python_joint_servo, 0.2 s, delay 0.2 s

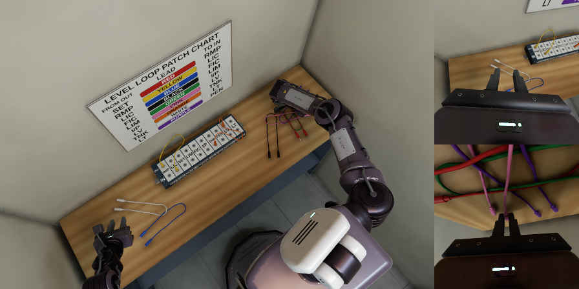R joints 76 32 -127 40 -71 -9 -145, 513 -535 29, -16 -59 -79, 96 -29 2, 10. L joints 107 102 -117 118 -36 -3 -98, 498 384 235, 67 -24 -70, -34 -94 0, 29. Torso joints 859. Base. Camera 140 148 1319, 34 -17 -93, -57 -82 -5
right.servo_j([1.324, 0.557, -2.211, 0.699, -1.232, -0.150, -2.529])
right.gripper.move(0.010)
left.servo_j([1.860, 1.781, -2.043, 2.065, -0.636, -0.060, -1.712])
left.gripper.move(0.029)
torso.move(0.859)
base.move(0.000, 0.000, 0.000)

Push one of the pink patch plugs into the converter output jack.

right.servo_j([1.637, 0.894, -2.106, 1.267, -1.334, -0.344, -2.224])
right.gripper.move(0.000)
left.servo_j([1.860, 1.783, -2.042, 2.066, -0.637, -0.060, -1.713])
